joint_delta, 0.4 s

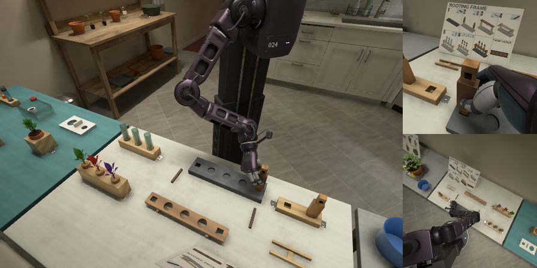R joints 16 46 -75 104 -28 -65 150, 400 -168 87, 44 36 -82, 68 -73 5, 16, tips 13 26 104, 19 55 105, 5 54 105, -9 36 47, -18 35 42. Torso joints 866. Base. Camera 774 -529 724, -71 24 -66, 33 95 0

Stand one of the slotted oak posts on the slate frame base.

R494490501476489512509485t501509497i499495499m501496498r500500500l500499500 B500500500
